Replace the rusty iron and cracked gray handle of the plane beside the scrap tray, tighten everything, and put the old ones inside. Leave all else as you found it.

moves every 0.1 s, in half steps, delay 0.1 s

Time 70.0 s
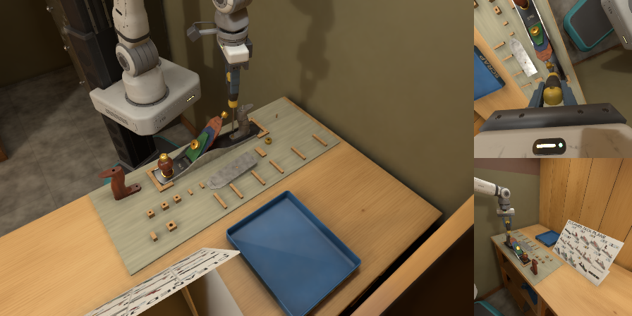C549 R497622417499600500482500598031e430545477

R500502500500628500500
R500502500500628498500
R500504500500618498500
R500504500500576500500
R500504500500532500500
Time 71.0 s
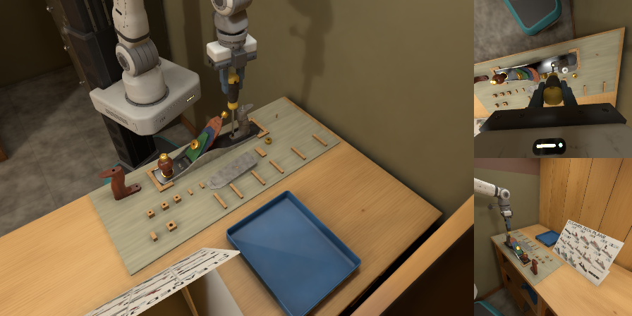C549 R497624417500600499587501549031e429545477

R497502506
R497500506
hold
R500502500504492502500
R503504494504486502500
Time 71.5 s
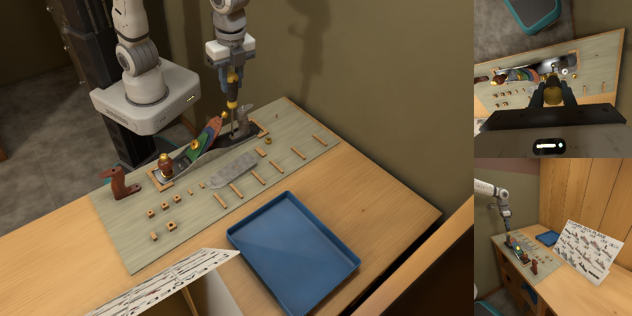C549 R496624418501600498587500549031e428545479

R505504489
hold
R502504498498498498500
R502504498
hold
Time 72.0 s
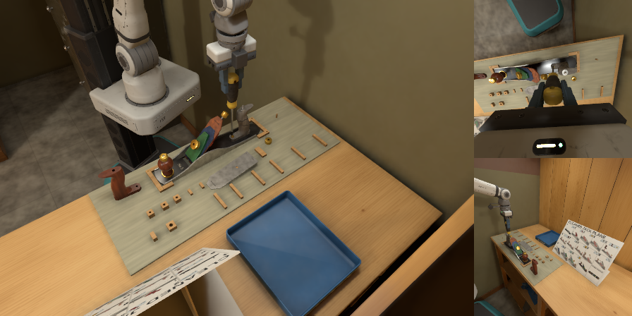C549 R496624417499600502584500554031e430545477

hold
R502498498498508498500
R502494498498514498500
R503490494498512498500
R503488494
R503492494
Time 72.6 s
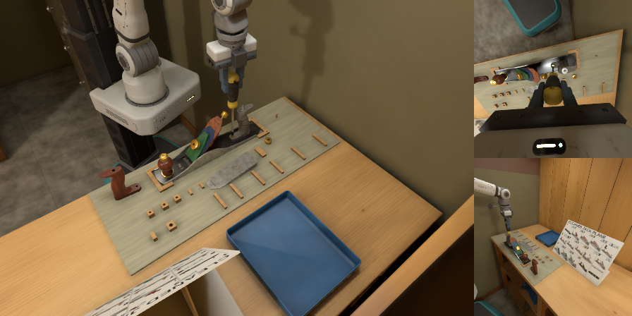C549 R497623417500600501587500549031e430545477

hold
hold
hold
R497504506
R495508511
R495510509
